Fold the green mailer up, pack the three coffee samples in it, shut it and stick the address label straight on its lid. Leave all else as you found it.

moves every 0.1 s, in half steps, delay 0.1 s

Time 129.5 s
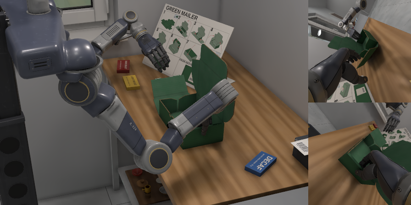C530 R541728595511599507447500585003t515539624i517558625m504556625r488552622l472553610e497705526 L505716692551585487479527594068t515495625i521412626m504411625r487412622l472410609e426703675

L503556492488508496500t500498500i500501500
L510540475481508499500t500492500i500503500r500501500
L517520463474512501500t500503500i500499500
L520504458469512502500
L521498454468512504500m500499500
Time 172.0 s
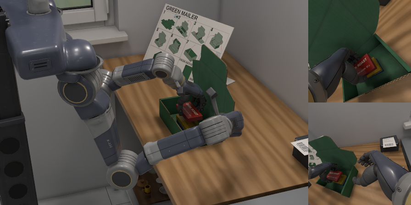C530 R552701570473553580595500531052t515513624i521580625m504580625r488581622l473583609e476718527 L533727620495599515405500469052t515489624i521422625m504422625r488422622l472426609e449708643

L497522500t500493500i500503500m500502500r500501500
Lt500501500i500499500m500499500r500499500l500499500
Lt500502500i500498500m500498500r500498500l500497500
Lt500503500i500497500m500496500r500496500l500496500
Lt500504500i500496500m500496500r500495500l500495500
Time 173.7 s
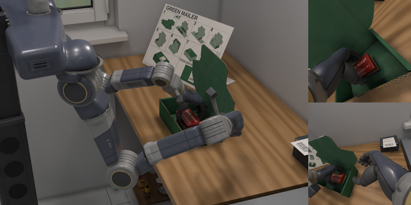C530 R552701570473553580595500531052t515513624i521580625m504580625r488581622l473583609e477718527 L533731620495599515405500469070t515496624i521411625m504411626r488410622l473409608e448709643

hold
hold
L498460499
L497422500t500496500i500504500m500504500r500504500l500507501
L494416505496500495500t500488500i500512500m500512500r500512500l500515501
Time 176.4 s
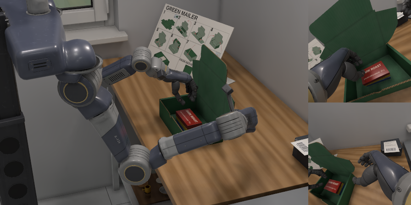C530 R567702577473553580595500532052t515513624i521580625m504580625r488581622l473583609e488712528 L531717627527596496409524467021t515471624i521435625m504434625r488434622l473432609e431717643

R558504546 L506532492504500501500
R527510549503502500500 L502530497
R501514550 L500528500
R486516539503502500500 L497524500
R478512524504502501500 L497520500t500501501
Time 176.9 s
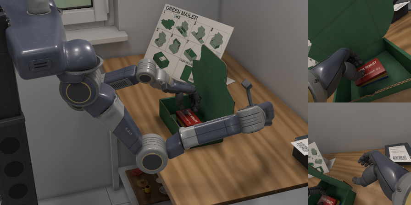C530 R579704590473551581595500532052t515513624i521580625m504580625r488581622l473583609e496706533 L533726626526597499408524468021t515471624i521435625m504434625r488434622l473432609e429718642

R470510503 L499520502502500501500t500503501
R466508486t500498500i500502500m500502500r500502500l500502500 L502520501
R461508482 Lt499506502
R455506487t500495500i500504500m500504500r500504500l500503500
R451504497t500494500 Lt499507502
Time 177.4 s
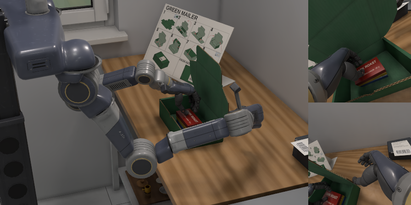C530 R571706590474550583595499531053t515513624i521581625m504582625r488582622l473585609e488712533 L533726625526596499409525468019t515468623i521435625m504434625r488434622l473432609e429718642

R448502507t500492500i500503500m500503500r500503500l500502500
R455492522t500491500l500502500 Lt499508502
R464480533t501492500i500500501m500500501r500500499l500500501
R478470541t502493500i500499500l500499500 Lt500508502
R490464542t502502500i500495500m500496500r500496500l500495500 Lt500509502
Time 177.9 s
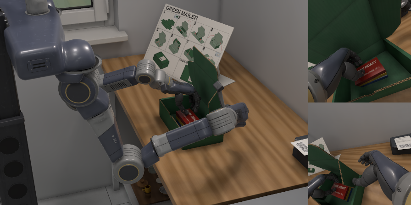C530 R559705593474550583595499531061t513509624i521585625m504585625r488585622l472588609e479716533 L533726625526596499408525468019t515469624i521435625m504434625r488434622l473432609e429718642

R497466535t502505500m500494499r500495500
R502472528t502505500i500495500r500495500l500495500 Lt500510502
R503480524t502505500m500497500r500497500
R503484520t502505500i500495500m500496500r500495500l500495500
R502490514t502505500i500495500m500496500l500495500 Lt499511503
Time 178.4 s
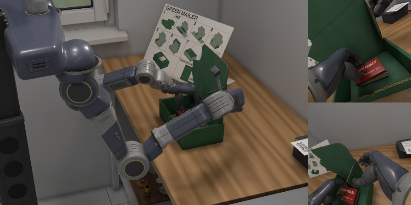C530 R558697601473550582595500531053t513511624i521579625m504579625r488580621l473581609e483715535 L533726626526596499409525468020t515470624i521435625m504434625r488434622l473432609e429718642

R503494510t502505500i500495500m500495500r500495500l500495500
R503496507t502505500i500495500m500495500r500495500l500495500
R501496506t502505500i500495500m500496500r500495500l500495500 Lt499511502
R501498506t502505500i500495500m500495500r500496500l500495500 Lt499512501
R500498507t502505500i500495500m500495500r500496500l500495500
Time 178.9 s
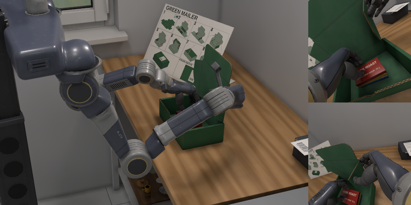C530 R558695604473550582595500531041t513516624i521571626m504572625r488572621l473574609e485714536 L533725626527596499409525468020t515470625i521435625m504434625r488434622l473432609e430718642

R500498507i500500499r500496500l500495500
R498498506500498500500t501506500i500501500m500495500r500496500l500495500 Lt499512502
Rm500495500r500496500l500495500 Lt499512502
R498500503500496500500t502506500m500501500r500496500l500495500
R497502505t502513498i500494499m500498499l499500500 Lt499513502
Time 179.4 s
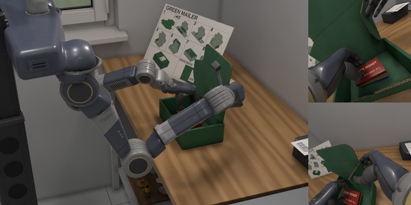C530 R559695605472550582595500532035t513518624i521571626m504567626r488566621l473566609e485714536 L534726626527596499409525468021t515471624i521435625m504434625r488434622l473432609e430718642

R497502505500498500500t503524494i500488497m500495498l500501500
R497500505500498500500t504532489i499484495m500490496r500496499
R497500505499496502500t503525491m500491496r500494498 Lt498513501
R497500505t502518494i499485495m501488496r500497499l500496500
R498500503500498500500t501508498i500489497m501491498 Lt498514501
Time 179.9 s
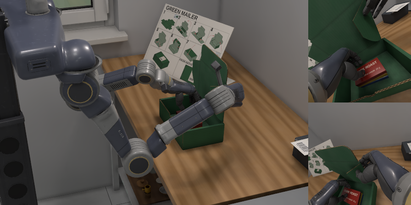C530 R558695606469550581594500535005t515540619i520561623m504561623r488561621l473565609e486713537 L534726626527596499409525468021t516471624i521435625m504434625r488434622l473432609e429718642

Rt500502501i500493499m500494500l500495500
Rt500506499i500493499m500494499l500496500
Rt500510497i500492498m500494498 Lt498514503
Rt500514494i500491496m501493497r500499500
Rt501515493i500490496 Lt497514503
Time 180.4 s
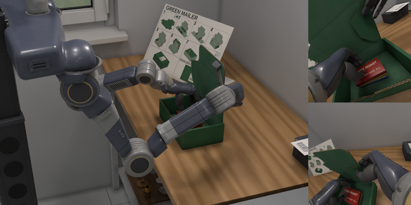C530 R558695606469550581593500536001t515540621i521556623m504556623r488560620l473559609e486713537 L534726626527596499409525468021t516471624i521435625m504434625r488434622l473432609e429718642

Rt501518493i499488496m500490497l500497500
Rr500499500
Rt500518493i499487495m500490496l500497500
Rt500515494i500490496m501492496
Rt500505498i501497499m501497499l500501500 Lt497515501
Rt501499500i501501500m500501500r500501500l500503500
Rt500498500i500503500m500503500r500503500l500504500
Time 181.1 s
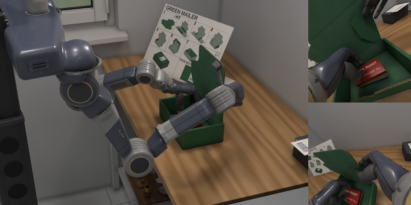C530 R558695606469550581593500536001t515539622i520555624m504555624r488559620l473556609e486713537 L534725626527596499409525468021t515471624i521435625m504434625r488434622l473432609e429718642

Rt500497500i500504500m500504500r500505500l500505500
Rt500497500i500504500m500504500r500505500l500505500 Lt497515502
Rt500493501i500507501m500508500r500504501l500508500
Rt501492502i500508501m500509501r500503501l500508500
Rt501491502i501508501m500506501r500502501
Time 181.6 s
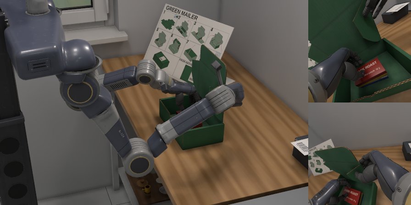C530 R557695606469550581593500536016t514531623i520563625m504563624r488565621l473565609e486713537 L534726626527596499409525468021t515471624i521435625m504434625r488434622l473432609e429718642

R499500502t501493502i501502501m500502501
Rt501495501r500501500
Ri500498500
R500498497t501500500r500501500
R504490484t501501500
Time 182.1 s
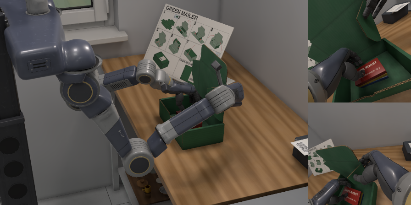C530 R557695606469550581593500536029t515522625i521566625m504567625r488567621l473569609e486713537 L534726626527596499409525468021t515471624i521435625m504434625r488434622l473432609e429718642

R510478465t501502500i500499500r500498500l499497500 L494522501
R512468442497502498500t501508498i500497499m500498499r500494500l499494500 L493518503499500502500
R505468427494502495500t500511498i500495499m500497499r500499500l500499500 L489512505497498500500
R475484428484504491500t500510498 L481494513493498500500e482504504
R442506436475508487500t499499500i500501500m501500500l500503500 L470474521490500497500
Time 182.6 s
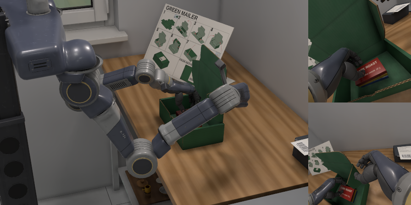C530 R559689592471554579594499535018t516531623i521562625m504565625r488564621l473566609e489711534 L533725626527596497409525467023t516473625i521435625m504434625r488434622l473432609e429719641

R420520443470510483500t500496502i500504501m500501501 L467456526486502495500
R412526447468510482500 L466448530482500494500t501497499i500495500m500496500r500495500l500496500
R418528461470508483500t500498501 L471450541476502495500t502501499i500487500m500487500r500487500l500487500
R428530478470508483500 L473458555468504497500t502502499i500486500m500486500r500486500l500486500
R438530497473508483500 L476464574460506498500r500490500
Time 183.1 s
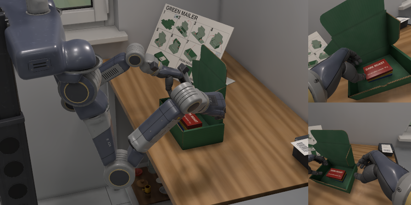C530 R538697577491579561596492526022t515528625i521566625m504566626r488566621l472568609e469720530 L524713636530592476409521464046t514485625i521424625m504424625r488424622l472421610e423719643

R447528516476506483500 L477470590452508498500
R453524525477504484500 L478472600446510496500
R456524530477504484500 L479474601444512496500
R461524534480504483500 L484476597446512496500
R468524541480504483500 L492478590452510495500
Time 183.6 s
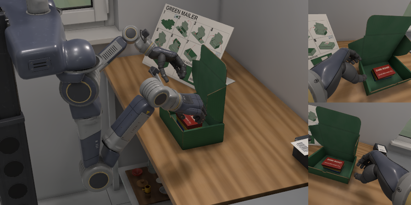C530 R527704582506589544596482523023t515528625i521566625m504566626r488566621l472568609e455722531 L519705659529572437406507465052t515487625i521420625m504420625r488420622l472417609e424717651

R480524555481504486500 L511482577462506498500
R495524573481502489500 L531488564476504500500
R507524589481500492500 L548496549488502499500
R519524597483500493500 L561500539e538460540
R524526594485500494500e582484534 L568500532
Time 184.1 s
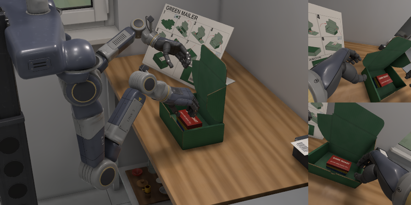C530 R526712604517595526594476526023t515528625i521566625m504566626r488566621l472568609e461722534 L529702678526553419405500469052t515487625i521420625m504420625r488420622l472417609e435706666

R525530582486500495500e572482534 L571498524
R532538562490500497500 L575498512
R535542544492500497500 L574500499
R527542524 L558506480498498499500
R515538510498500499500 L540514465
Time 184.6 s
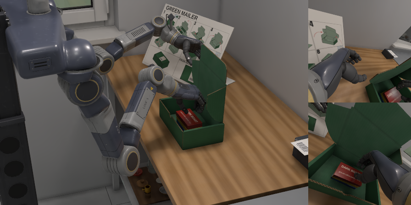C530 R534721620520597516593476528023t515528625i521566625m504566626r488566621l472568609e473718540 L547702681526552419405500470052t515487625i521420625m504420625r488420622l472417609e446695671

R504532501 L523518458498498499500
R500526497 L508518459497498498500
R498520496 L485514472
R500520497 L468508487
L460506491
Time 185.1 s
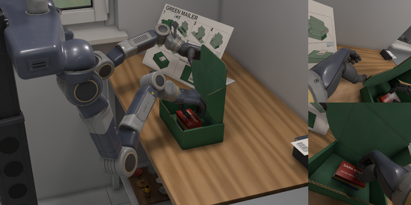C530 R535726620521596516593475528019t515531624i521566625m504566626r488566621l472568609e472719540 L549706672528550418405501468052t515487625i521420625m504420625r488420622l472417609e447699666

Rt499496501 L456508486t500504500i500496500m500497500r500496500l500496500
L455508477t500506499m500496500
R502520497t500495502 L459506468499502502500t500506499i500497500m500498500r500497500l500498500
L470496459t501509499i500497500m500497500r500497500l500498500
Rt500494502 L484486454i500499500m500499500r500499500l500499500
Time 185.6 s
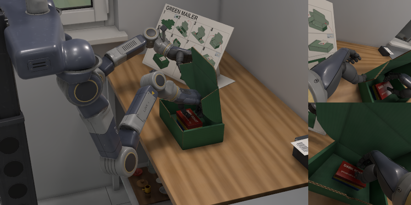C530 R535726621521596516593475529020t515531624i521566625m504566626r488566621l472568609e472719540 L537707667528550418405500468055t514486624i521417625m504417625r488416622l472414609e438708661

L499474453t502508500
Rt500493501 L511466457t502498501i500504500m500505500r500504500l500504500
L518464464t502494501i500505500r500505500l500504500
Rt500493501 L521468474t502494501i500505500m500505500r500505500l500504500
Rt500493502 L520476480t502499500i500501500m500501500l500503500
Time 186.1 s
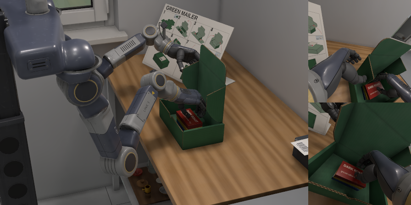C530 R535726621521596516593475529020t515530624i521566625m504566626r488566621l472568609e472719540 L539699656527550418405500469052t513487624i521420625m504420625r488419622l472417610e439709658

Rt500492502 L516482484t502493500i500504500m500502500r500506500l500507500
L511488488t503482498i500509499m500505499
L509492491t504470494i499515498m500508498r500505500
L506496495t504468491i499517497m500511498r500505500l500504500
Rt499491502 L505498496t503474491i500516496m500511498r500506500l500505500e498498506
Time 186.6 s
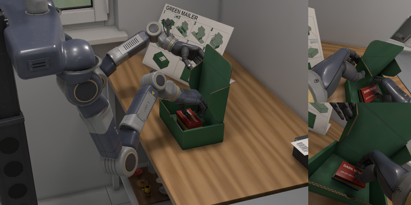C530 R535726621521596517593475528021t515530624i521566625m504566626r488566621l472568609e472719540 L542696653527550418405500469019t516465621i520432624m504428624r488426622l472424610e441708659

L505498496t501491497i500509498m500507499r500507500l500507500
L506496495t501499501i500508499m500505500r500508500l500509500
Rt499491502 L505496494t500505503i500505500m500502501r500507500
L503498492500502500500t501500501i500505499m500502500
Rt500490502 L501500491t502495499i500505499m500502500
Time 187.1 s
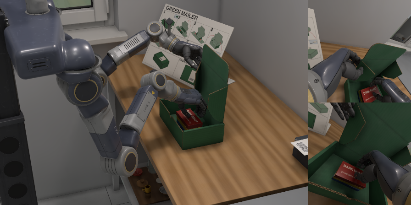C530 R535726621521596516593475528021t515529624i521566625m504566626r488566621l472568609e472719540 L543695653527550418405500469008t515461620i520438624m504436624r488436622l472434610e441707659

L501502488500504500500t503490496i500506498m500503499
L501502488t504488495i500507497
L501502488500504500500t504488495i500508497m500503499
Rt500489502 L501502486500504500500t504485494i500512497m500506499r500503500l500504500
L501500486500504500500m500506499
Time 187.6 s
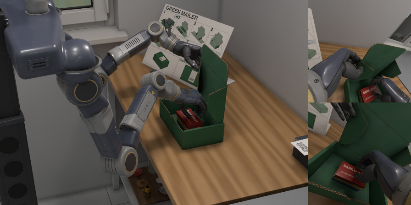C530 R535726621521596516593475528021t515530624i521566625m504566626r488566621l472568609e472719540 L543695652525550417404500471003t515457620i521440623m504439623r488438622l472436610e441707660

L499500487500504500500t504484493i500512497m500506499r500504500l500504500
L501500488500504500500t503483492i500512496m500506499r500504500l501503500
Rt500488502 L501500488500504500500t503482492l500503500
Lm500506499r500505498
Rt500487502 Lt504480491i499512496r500506498l500502500
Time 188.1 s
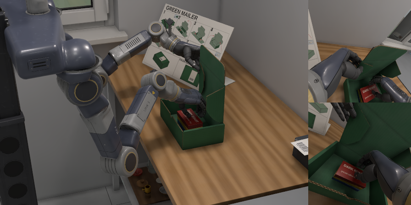C530 R536726621521596516593475528020t515530624i521566625m504566626r488566621l472568609e472719540 L543695651524550417404501473000t515457621i521443623m504442624r487443622l472442610e442707660

Lm501506498l500502500
Rt500486502 Lt504479490m501507498r501504498
hold
Rt499485502 L501502488t504478489i499513495l500502500
hold
Lt503483493i500510497m500506498r500501500l500501500
Rt500484502 Lt501494498i500503499m500502499l500499500
Lt500501500i500499500m500499500r500499500l500498500
Lt500502500i500498500m500498500r500498500l500496500
Lt500503500i500497500m500496500r500496500l500495500
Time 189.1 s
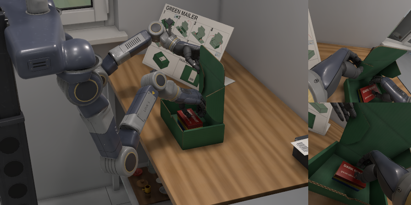C530 R536726621521596516593475528021t515530624i521566625m504566626r488566621l472568609e472719540 L543695652524550417404501473001t515458622i521442624m504442624r488443621l472444610e442707660

Rt499483502 Lt501503500i500496500m500496500r500495500l500495500
Lt501509501i500493500m500494500r500492500l500491500
Lt501511502i500492501
Rt498483501 Lt501512503i500492501m500497501r500495500l501494500
L498500499t501509502i500498501r500499500
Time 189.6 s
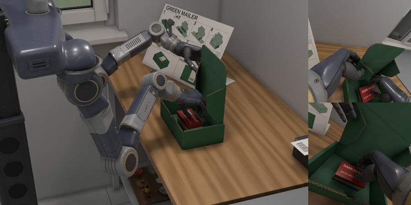C530 R536726621521596517593475528021t516529624i521566625m504566626r488566621l472568609e472719540 L543695650523550416403500474021t515470623i521433625m504434625r487434622l472433610e442707660

Rt498483501 Lt501506501i500502500
Rt498483502
L497498500
L495490514t500499500
R495520497t498484502 L489480532
